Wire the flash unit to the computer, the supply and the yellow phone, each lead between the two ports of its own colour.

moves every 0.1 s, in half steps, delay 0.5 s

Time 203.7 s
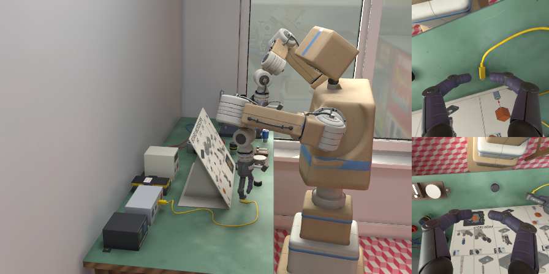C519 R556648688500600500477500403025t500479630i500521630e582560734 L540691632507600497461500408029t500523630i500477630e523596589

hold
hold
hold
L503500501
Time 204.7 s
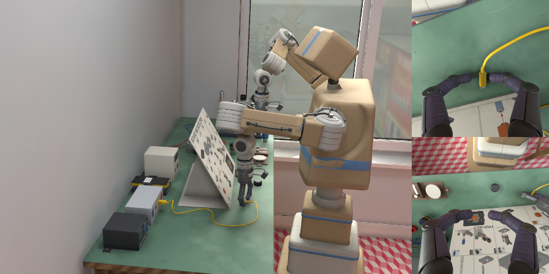C519 R556648688500600500477500403025t500479630i500521630e582560734 L540697632506600498463500407029t500523630i500477630e523600590

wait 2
Lt500496500i500505500
L500498500t500495500
hold
Lt500497500i500505500
Lt500498500i500505500
Lt500498500
Lt500497500i500505500
Lt500496500i500505500
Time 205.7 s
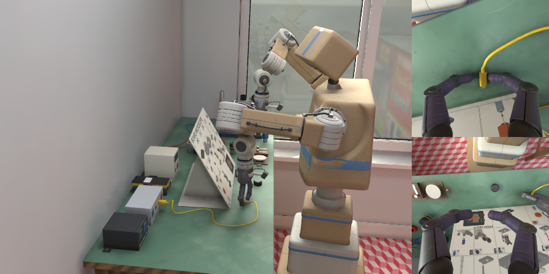C519 R556648688500600500477500403025t500479630i500521630e582560734 L540697633506600498463500407023t500520630i500480630e523600590

hold
Lt500496500i500505500
Lt500500499i500502499
L502496499t500499498i500504497
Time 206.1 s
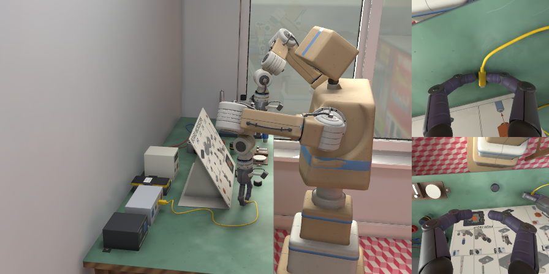C519 R556648688500600500477500403025t500479630i500521630e582560734 L540697633506600498463500407016t500518630i500485630e523600590

L502494499t500498498i500505497
Lt500496498i500505497
Lt500496499i500505498
hold
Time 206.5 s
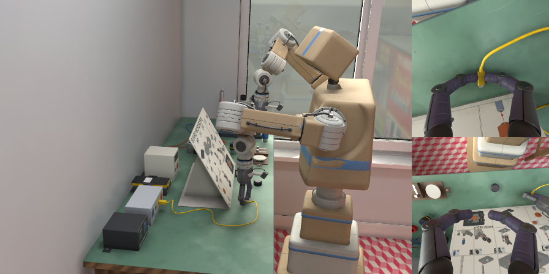C519 R556648688500600500477500403025t500479630i500521630e582560734 L540697633506600498463500407008t500514630i500489631e523600590

hold
Li500504499
hold
hold
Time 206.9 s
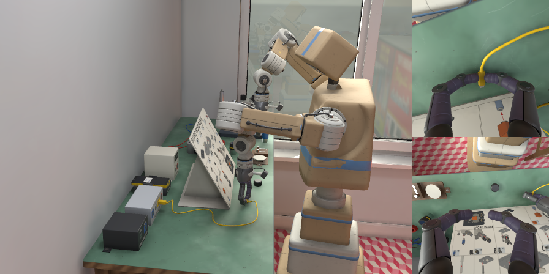C519 R556648688500600500477500403025t500479630i500521630e582560734 L540696633506600498463500407007t500514629i500490630e523600590

hold
L502500499
L502502499
hold
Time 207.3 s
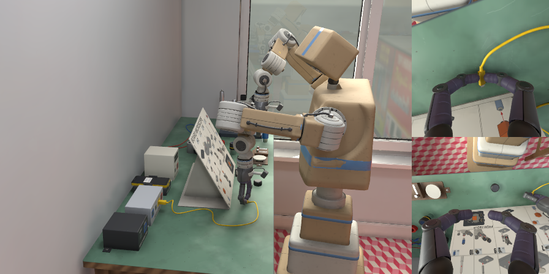C519 R556648688500600500477500403025t500479630i500521630e582560734 L540696633506600498463500407006t500514630i500491629e523600590

L502504499
L502506499
hold
hold
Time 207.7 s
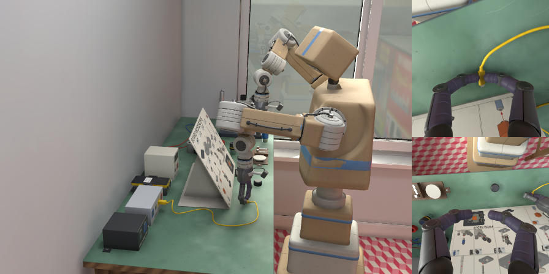C519 R556648688500600500477500403025t500479630i500521630e582560734 L540696633506600498463500407006t500514630i500491630e523600590

hold
hold
L502498499
hold
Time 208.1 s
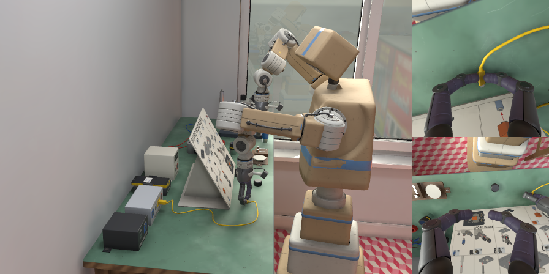C519 R556648688500600500477500403025t500479630i500521630e582560734 L540697633506600498463500407006t500514629i500491630e523600590

hold
hold
L502498499
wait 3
L502498499
hold
hold
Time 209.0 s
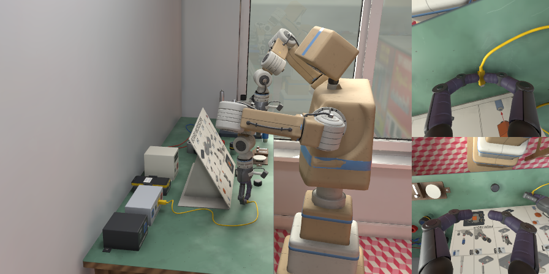C519 R556648688500600500477500403025t500479630i500521630e582560734 L540696633506600498463500407006t500514630i500491630e523600590

hold
Lt500497498i500503499
L502502499t500499500i500501500
L502506499t500501500i500499500
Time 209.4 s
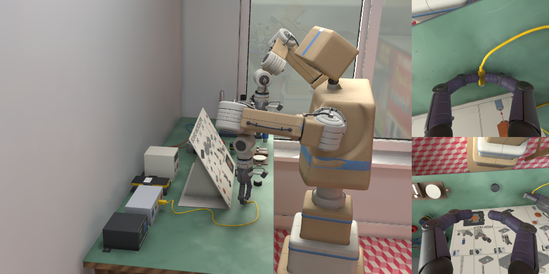C519 R556648688500600500477500403025t500479630i500521630e582560734 L540696633506600498463500407006t500514630i500491630e523600590

Lt500503500i500497500
Lt500506500i500495500
Lt500509501i500489501
L504500500t500508502i500489501
Lt500507502i500489501
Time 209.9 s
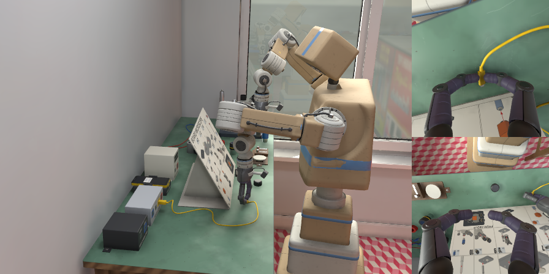C519 R556648688500600500477500403025t500479630i500521630e582560734 L540696633506600498463500407006t500514630i500491630e523600590

L504500498i500492501
hold
hold
L502500499t500498500i500499500
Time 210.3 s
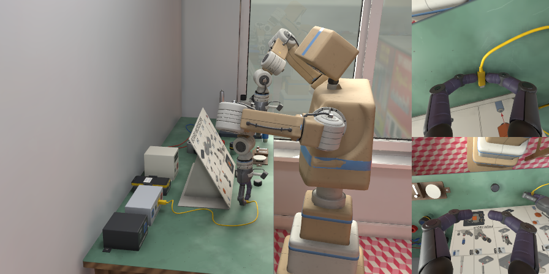C519 R556648688500600500477500403025t500479630i500521630e582560734 L540697633506600498463500407015t500518629i500486630e523601590

L502498499499500498500t500492498i500508497
L499498498498500495500t500486495i500517492
L496498500495500489500t500483491i500525486
L494498501492498482500t500489495i500518491
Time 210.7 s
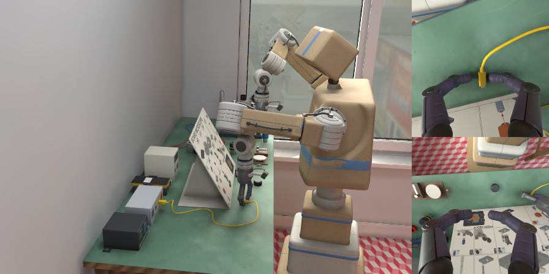C519 R556648688500600500477500403025t500479630i500521630e582560734 L540697633506600498463500407028t500523629i500477630e523601590

L491498500490498476500t500508504i500492506
L489502500490500476500t500510504i500489508
L491504500492500482500t500511504i500486510
L496502500495500489500t500507503i500493504
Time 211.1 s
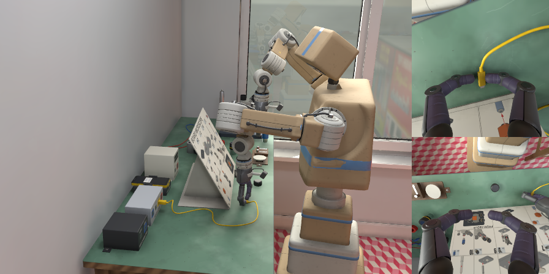C519 R556648688500600500477500403025t500479630i500521630e582560734 L540697633508600497463500407017t500516628i500483627e523601590

L500506500
Li500496502
Li500495503
L501506497t500503503
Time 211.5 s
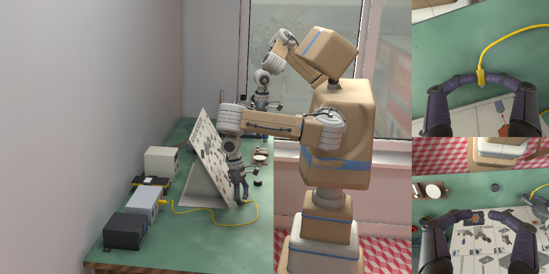C519 R556648688500600500477500403025t500479630i500521630e582560734 L538697633523597491463500407015t500517628i500485628e523602592

Li500494503
Lt500497503i500501503
L502502499t500496502i500503502
L502500499t500496501
Lt500496500i500505500
Li500505500
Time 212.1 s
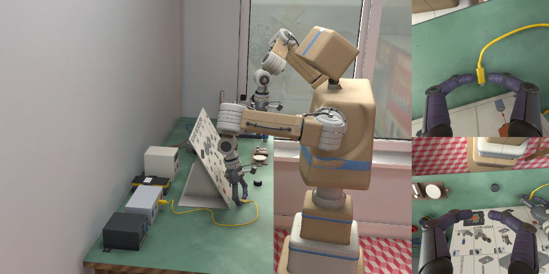C519 R557648688500600500477500403025t500479630i500521630e582560734 L538697633527595489463500407022t500521629i500482629e523603594

Lt500497501
Li500504501
Lt500497501i500504501
Lt500499499i500505498
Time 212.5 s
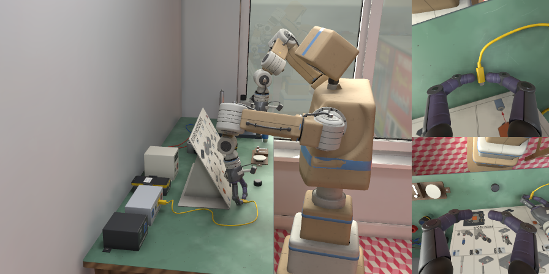C519 R556648688500600500477500403025t500479630i500521630e582560734 L538697633527596489463500407016t500517630i500484630e523603594

L504500498t500497498i500507496
Li500505497
L502498499t500497499i500504498
Li500504499
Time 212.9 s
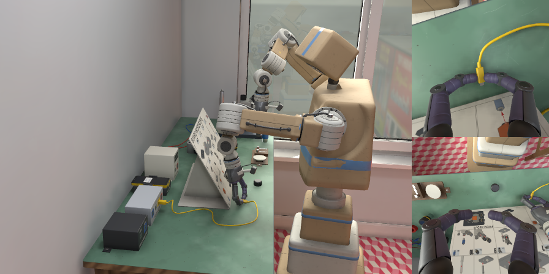C519 R556648688500600500477500403025t500479630i500521630e582560734 L538697633527596489463500407009t500514630i500488630e523603594

hold
hold
hold
hold
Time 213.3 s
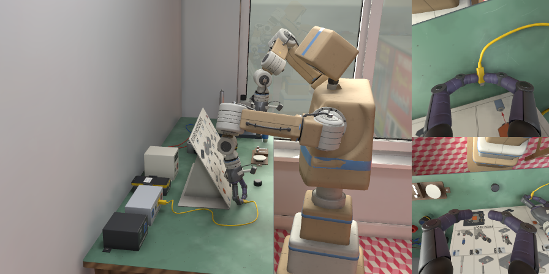C519 R556648688500600500477500403025t500479630i500521630e582560734 L538697633527596489463500407007t500513629i500489629e523603594

hold
hold
hold
hold
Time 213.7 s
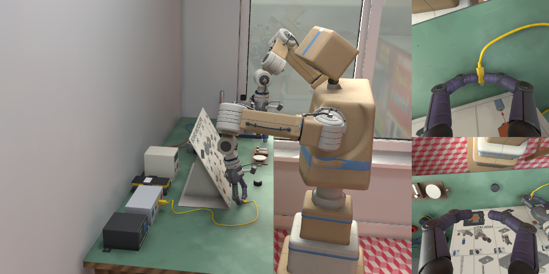C519 R556648688500600500477500403025t500479630i500521630e582560734 L538697633527596489463500407007t500513629i500489630e523603594

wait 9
Lt500499500i500502499
Lt500500501i500501500
Lt500502500i500498500
Lt500504500i500496500
hold
hold
Lt500502500
hold
Lt500495501i500504501
hold
hold
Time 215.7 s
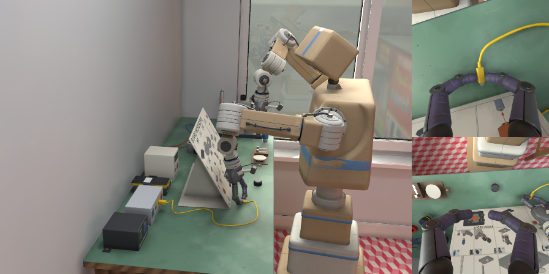C519 R556648688500600500477500403025t500479630i500521630e582560734 L538697633527596489463500407013t500516629i500487630e523603594

Lt500501500i500500501
Lt500499498i500505497
Lt500498498
hold
hold
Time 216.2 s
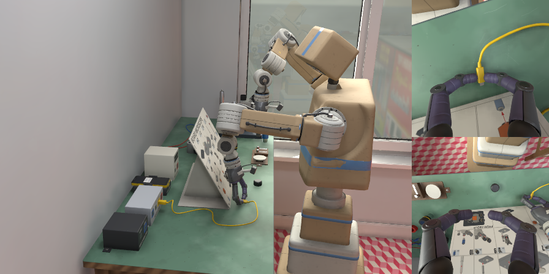C519 R556648688500600500477500403025t500479630i500521630e582560734 L538697633527596489463500407008t500513630i500488630e523603594

Li500503499
Lt500499500i500501500
Lt500501500i500499500
Lt500504500i500497500
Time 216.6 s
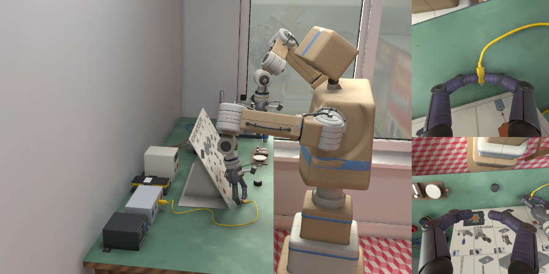C519 R556648688500600500477500403025t500479630i500521630e582560734 L538697633527596489463500407007t500514629i500489630e523603594

Lt500504500i500496500
hold
Lt500502500
hold
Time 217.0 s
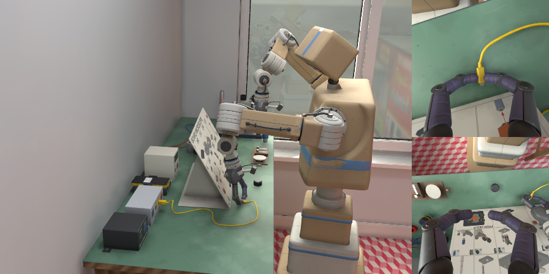C519 R556648688500600500477500403025t500479630i500521630e582560734 L538697633527596489463500407008t500514629i500489630e523603594

hold
L504496498i500499500
L504496498501498502500t500499500
L504496498502498505500i500498500
L505496498505498511500t500500501i500498501
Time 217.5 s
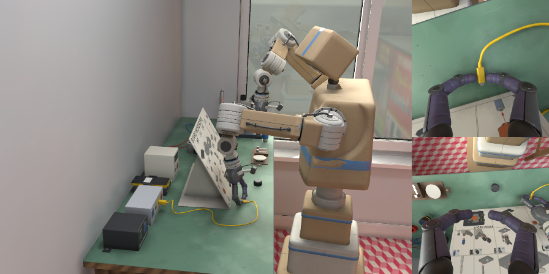C519 R556648688500600500477500403025t500479630i500521630e582560734 L538697633527596489463500407015t500517629i500486630e523603594

L510496498508496518500
L512496497510494522500
L512496497510494522500
L509496496509494520500
L505498498505496515500
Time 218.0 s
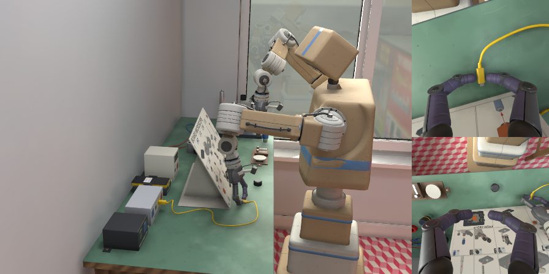C519 R556648688500600500477500403025t500479630i500521630e582560734 L538697632526596490464500407016t500518629i500484630e523602593

L504498498501498508500
hold
hold
Lt500495500i500505500
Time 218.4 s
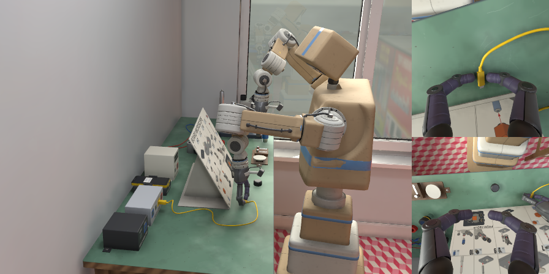C519 R556648688500600500477500403025t500479630i500521630e582560734 L539697632514599495467500406018t500518630i500483630e522601589

hold
Lt500495500i500505500
Lt500497500i500505500
Lt500497500i500505500
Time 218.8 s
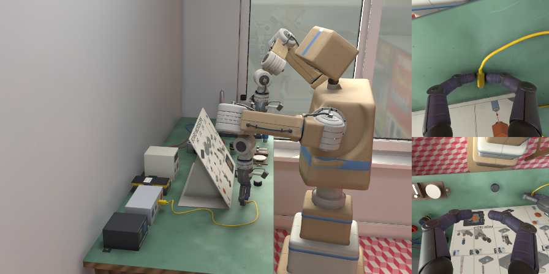C519 R556648688500600500477500403025t500479630i500521630e582560734 L540697632505600499469500405018t500518630i500483630e522601588

Lt500499498i500505497
hold
Lt500497498i500506496
Li500505499
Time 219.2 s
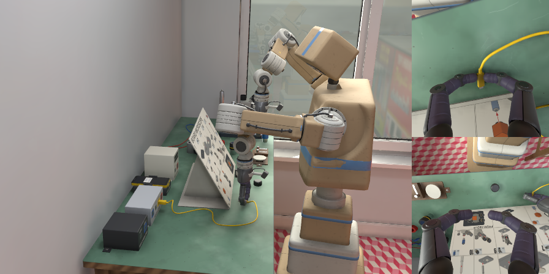C519 R556648688500600500477500403025t500479630i500521630e582560734 L540697632505600499469500405009t500513630i500487631e522601588

Lt500495499i500505499
Lt500495498
Lt500494497i500506497
Li500507497
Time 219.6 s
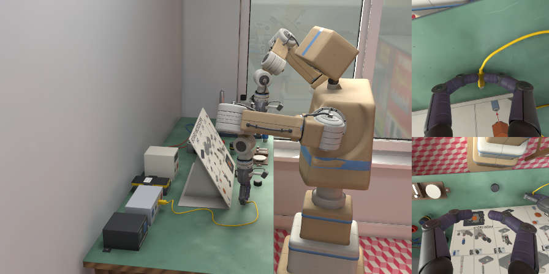C519 R556648688500600500477500403025t500479630i500521630e582560734 L540696632505600499469500405007t500513629i500490630e522601588

hold
Lt500493496i500508497
hold
Lt500492495i500509496
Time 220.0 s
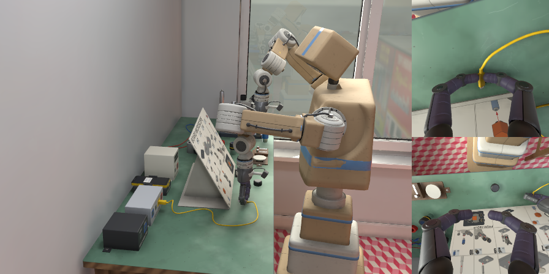C519 R556648688500600500477500403025t500479630i500521630e582560734 L540696632505600499469500405006t500513630i500490630e522601588

hold
Lt500490494i500510496
Lt500489493i500510497
hold
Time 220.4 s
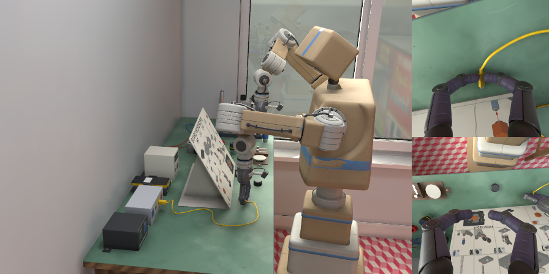C519 R556648688500600500477500403025t500479630i500521630e582560734 L540696632505600499469500405005t500513630i500491629e522601588

L504500498t500488491i500510497
L503502497
Lt500487490i500511496
L502502495
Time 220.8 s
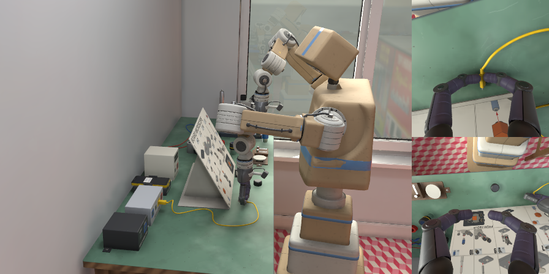C519 R556648688500600500477500403025t500479630i500521630e582560734 L540696632505600499469500405003t500513631i500493627e522601588

L500502491t500486489
L500502491
L499500494t500485488i500512496
L499500494
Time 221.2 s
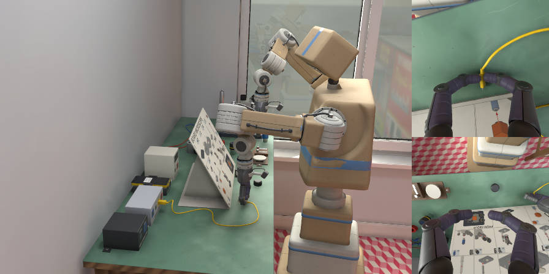C519 R556648688500600500477500403025t500479630i500521630e582560734 L540696632505600499469500405003t500513631i500493627e522601588

L500498496t500485488i500514495
hold
Lt500484486i500516493
L502498499
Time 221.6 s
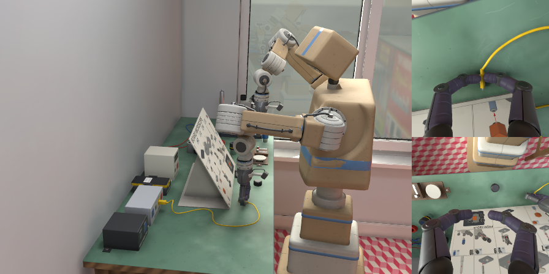C519 R556648688500600500477500403025t500479630i500521630e582560734 L539697631505600499469500405002t500512630i500493627e522601587

hold
Lt500483485i500517492
hold
hold
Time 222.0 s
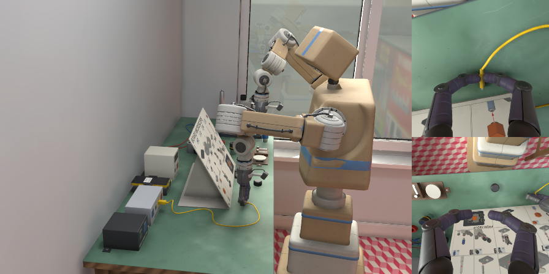C519 R556648688500600500477500403025t500479630i500521630e582560734 L539697630505600499469500405001t500512630i500493628e522601586

Lt500491493i500509496
Lt500501500i500501500
Lt500503500i500498500
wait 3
Li500499501
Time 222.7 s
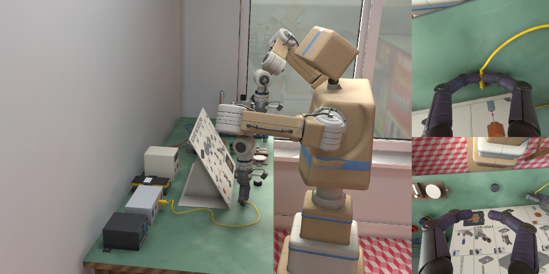C519 R556648688500600500477500403025t500479630i500521630e582560734 L539696630505600499469500405001t500512630i500493628e522601586

hold
hold
hold
L500498500498500496500
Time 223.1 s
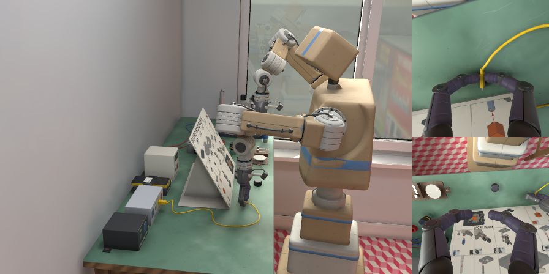C519 R556648688500600500477500403025t500479630i500521630e582560734 L539697630505600499469500405006t500514631i500492628e522601586

L496498502498500490500
L495498502495500485500
L492498501494500481500
L492498501494500481500
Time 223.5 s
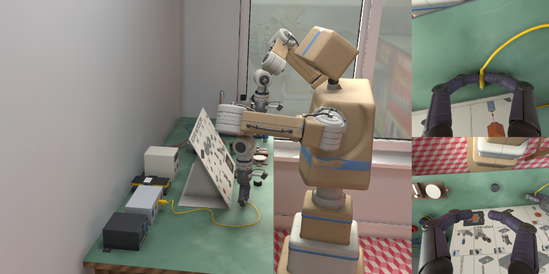C519 R556648688500600500477500403025t500479630i500521630e582560734 L539697630505600499469500405007t500515630i500491629e522601586

L493498503494500481500e504500518
L495498502495500485500
L495498502495500489500t500501500i500500499
hold
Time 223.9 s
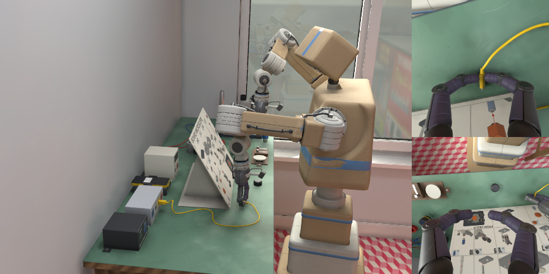C519 R556648688500600500477500403025t500479630i500521630e582560734 L539697630510599497469501405007t500515630i500491629e522602586

L502498499499498498500
Lt500498500i500498502
L502498499500500500500t500494500i500502503
hold
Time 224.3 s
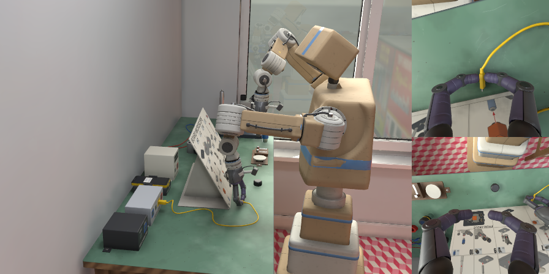C519 R556648688500600500477500403025t500479630i500521630e582560734 L537697631525597493469501405007t500514630i500491629e522602589

Lt500499500i500499501
L502500499t500492494i500513491
Lt500484488i500524480
Lt500480484i500529474
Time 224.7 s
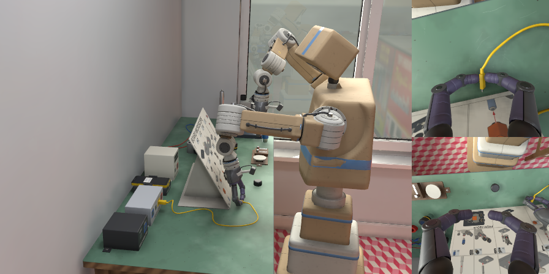C519 R556648688500600500477500403025t500479630i500521630e582560734 L536697631528596491470500405007t500515630i500490628e523602590

Lt500482486i500524481
Lt500484489i500521486
Lt500487492i500516491
Lt500490494i500512494
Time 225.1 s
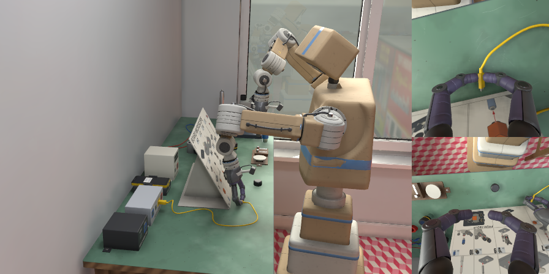C519 R556648688500600500477500403025t500479630i500521630e582560734 L536697631528596491470500405005t500512630i500490630e523602590

Lt500489493i500514492
Lt500487491i500517489
Li500516490
Lt500490493i500513493
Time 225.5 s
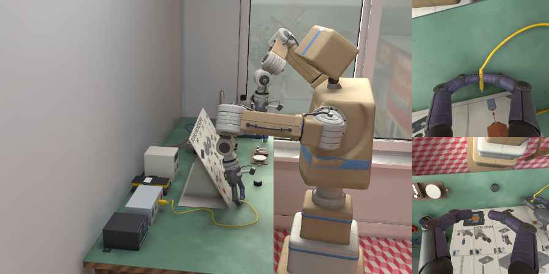C519 R556648688500600500477500403025t500479630i500521630e582560734 L536697631528596491470500405001t500511630i500493628e523602590

hold
L504498500
L506496499
L512494497
L516494493
L523494492
L525496493
L525498493
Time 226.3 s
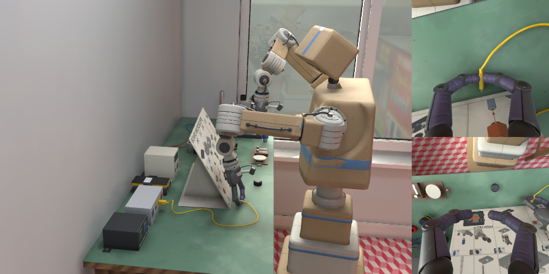C519 R556648688500600500477500403025t500479630i500521630e582560734 L536697631528596491470500405001t500511630i500492628e523602590

L521500493
L515502495
L509502496i500512494
L505500498t500495497i500506497
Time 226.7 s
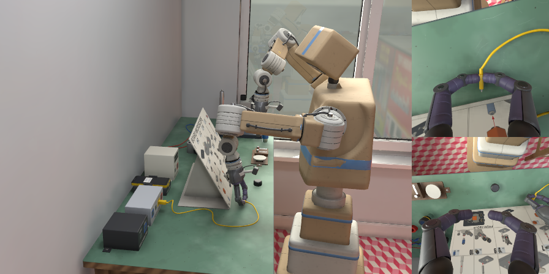C519 R556648688500600500477500403025t500479630i500521630e582560734 L539696630528596491470500405001t500511630i500492628e522602589

L504498498t500501500i500501500
Lt500503500i500498500
Lt500505500i500496500
Lt500505500i500493500
